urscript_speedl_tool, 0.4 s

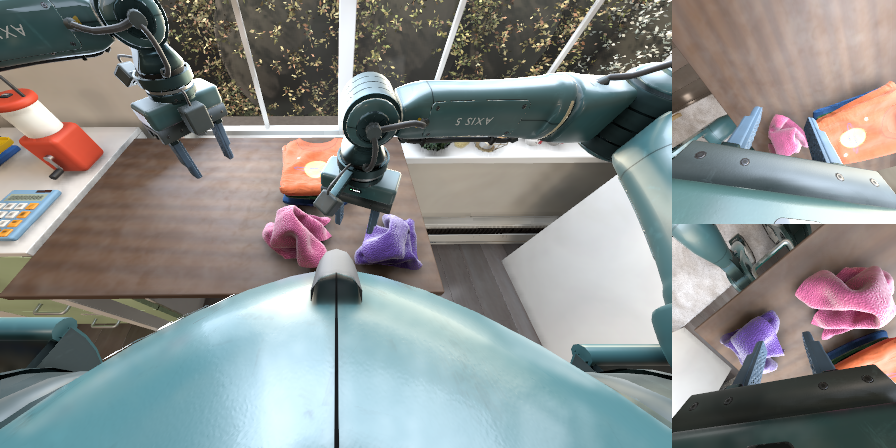R 35 339 248, -1 100 0, -94 -1 35, 51. L -236 275 343, 0 100 -1, 61 1 79, 60. Base. Head 0 54. Camera 1239, 0 81 58, 100 0 0

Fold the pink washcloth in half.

speedl(in_tool([0.071, 0.036, 0.033, -0.01, 0.00, -0.55]), a=5) # right
rq_move(144) # right
speedl(in_tool([0.000, 0.000, 0.000, 0.00, 0.00, 0.00]), a=5) # left
rq_move(116) # left
set_base([0.000, 0.000, 0.000])
set_head([0.00, 0.00])
